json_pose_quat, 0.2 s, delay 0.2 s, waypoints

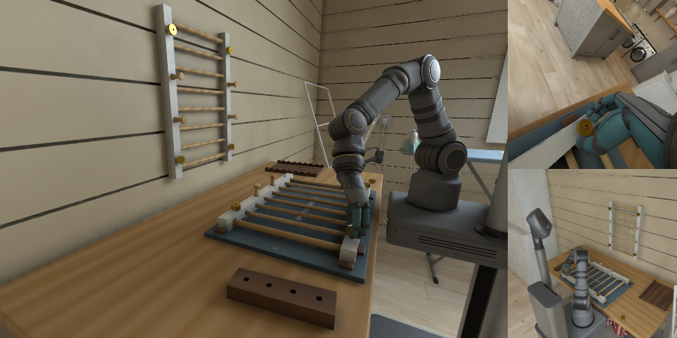R 249 412 66, 5 -13 -99, -36 92 -14, 36, tips 12 16 104, 20 63 105, 5 64 105. Base. Camera 207 930 309, 46 -85 -24, -88 -47 0
{"arm": {"position": [0.249, 0.412, 0.066], "rotation": [0.015, -0.187, 0.980, -0.068], "gripper": 0.036, "thumb": [0.012, 0.016, 0.104], "index": [0.020, 0.063, 0.105], "middle": [0.005, 0.064, 0.105]}, "base": [0.000, 0.000, 0.000]}

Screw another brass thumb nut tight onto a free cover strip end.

{"arm": {"position": [0.250, 0.410, 0.063], "rotation": [0.028, -0.463, 0.884, -0.061]}}
